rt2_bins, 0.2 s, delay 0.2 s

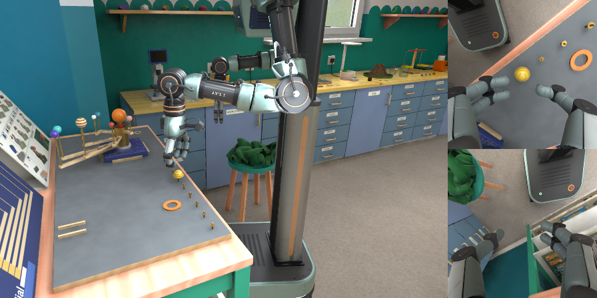R 174 -254 47, 0 -3 -100, 13 99 -3, 60, tips 0 -39 146, 12 38 146, -12 38 146. L 321 300 81, 1 0 -100, 29 96 0, 38, tips 0 28 129, 12 -27 130, -12 -26 131. Base. Camera 231 1138 477, -5 -92 -39, -100 5 1

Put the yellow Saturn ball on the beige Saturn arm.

0 128 128 128 128 128 128 134 128 128 128 128 128 128 128 128 128 129 128 128 128 128 130 178 128 128 128 128 128 128 128 128 128 128 128 128
